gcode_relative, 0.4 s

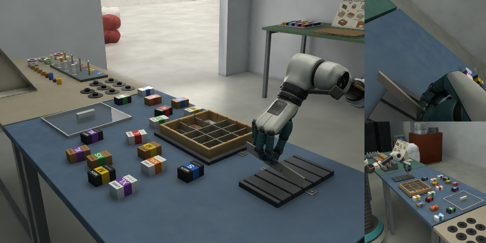R 546 -303 81, 1 -1 -100, 100 -9 1, 0, tips 16 42 123, 22 56 124, 4 54 122, -10 40 66, -22 39 60. Base. Camera 1221 155 499, -60 -70 -38, -76 65 -2

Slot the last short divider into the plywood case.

G91 G1 X-15.9 Y-20.2 Z12.0 A-0.9 B0.0 C-15.1 S0.0
